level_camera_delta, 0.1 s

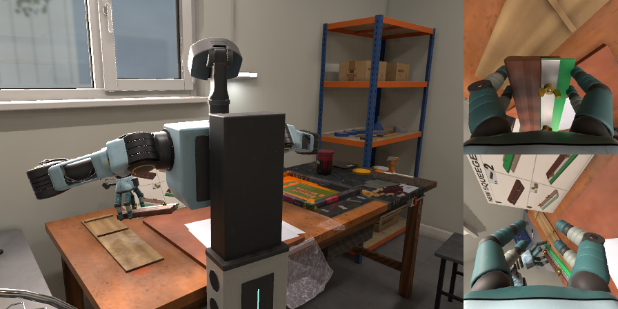R -174 352 1393, -82 56 10, 53 82 -21, 43, tips 19 -30 131, 19 30 131, -19 30 131, -19 -31 131. L -371 465 1179, 19 98 -8, 16 5 99, 87, tips 18 51 131, 19 -52 132, -19 -52 132, -19 51 132. Base. Camera 574, 0 21 98, 100 0 0

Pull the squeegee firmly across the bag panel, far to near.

R500500500500500500501i500500500m500501501r500499500 L514479530484457492485t500462495i500558487m500557488r500444488 B500500500
